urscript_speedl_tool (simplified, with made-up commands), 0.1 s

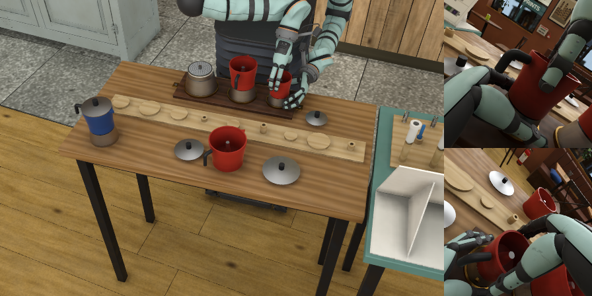R 163 890 1123, 0 100 0, -46 0 -89, 80, tips 13 -8 104, 18 85 105, 4 86 106. L 166 952 1125, -93 21 -29, -30 0 95, 80, tips 13 7 104, 18 -85 106, 4 -86 106. Base. Camera 1788, -1 73 69, 100 1 0

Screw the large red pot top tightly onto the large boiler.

right: speedl(in_tool([0.000, 0.000, 0.000, 0.00, 0.00, 0.00]), a=5)
right: rq_move(2)
right: set_thumb([0.000, 0.000, 0.000])
right: set_index([0.000, 0.000, 0.000])
right: set_middle([0.000, 0.000, 0.000])
left: speedl(in_tool([0.000, 0.000, 0.000, 0.00, 0.00, 0.00]), a=5)
left: rq_move(2)
left: set_thumb([0.000, 0.000, 0.000])
left: set_index([0.000, 0.000, 0.000])
left: set_middle([0.000, 0.000, 0.000])
set_base([0.000, 0.000, 0.00])
